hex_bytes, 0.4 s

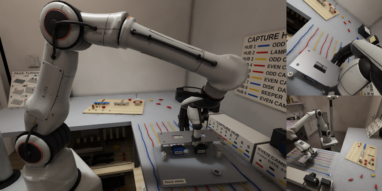R 180 297 483, -1 100 0, -6 0 100, 76, tips 21 18 176, 33 114 178, 9 115 178, -14 60 80, -31 60 72. Base. Camera 380, 0 27 96, 100 0 0

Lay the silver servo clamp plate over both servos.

8097858967EB84B7EA8E0800800800800800800800800800800800800800800800800800800
